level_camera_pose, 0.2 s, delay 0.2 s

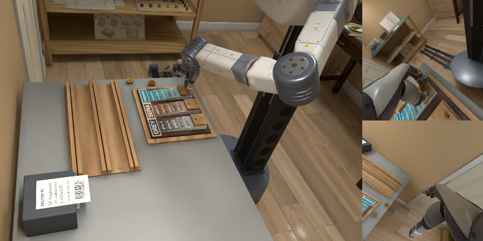R -47 373 1086, 0 100 0, -95 0 -30, 96, tips 15 -12 123, 21 106 124, 4 106 125, -13 107 122, -28 104 102. L 145 683 942, 0 100 -1, -2 -1 -100, 19, tips 16 -29 124, 24 -63 125, 6 -63 125, -10 -42 56, -22 -42 51. Camera 731, 11 67 74, 99 -17 0
R488593521500600500405500470096t500500500i500500500m500500500r500500500l500500500 L536671486500600499498499400019t500500500i500500500m500500500r500500500l500500500

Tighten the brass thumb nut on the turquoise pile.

L536670486499600500421500439004t501485496i499509497m500506497r500498499
